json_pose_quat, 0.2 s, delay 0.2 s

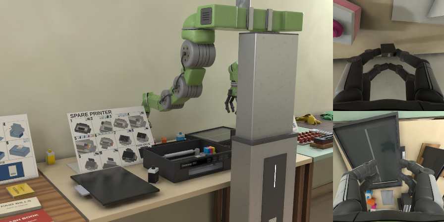R 465 -408 197, 0 0 -100, -100 1 0, 47, tips 19 -32 146, 18 31 147, -18 31 146, -18 -31 146. L 690 154 53, 27 22 -94, -9 98 20, 26, tips 18 20 145, 18 -22 146, -18 -5 141, -18 5 141. Base. Camera -1060 1130 567, 81 -55 -17, -56 -83 0
{"right": {"position": [0.465, -0.408, 0.197], "rotation": [0.001, -0.703, 0.711, -0.001], "gripper": 0.047, "thumb": [0.019, -0.032, 0.146], "index": [0.018, 0.031, 0.147], "middle": [-0.018, 0.031, 0.146], "ring": [-0.018, -0.031, 0.146]}, "left": {"position": [0.690, 0.154, 0.053], "rotation": [0.143, -0.029, 0.984, 0.105], "gripper": 0.026, "thumb": [0.018, 0.020, 0.145], "index": [0.018, -0.022, 0.146], "middle": [-0.018, -0.005, 0.141], "ring": [-0.018, 0.005, 0.141]}, "base": [0.000, 0.000, 0.000]}

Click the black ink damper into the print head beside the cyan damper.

{"right": {"position": [0.465, -0.409, 0.197], "index": [0.018, 0.032, 0.147]}, "left": {"position": [0.690, 0.153, 0.133], "rotation": [0.142, -0.028, 0.984, 0.105], "gripper": 0.011, "thumb": [0.018, -0.001, 0.137], "index": [0.018, 0.011, 0.131], "middle": [-0.018, 0.008, 0.133], "ring": [-0.018, -0.010, 0.132]}}
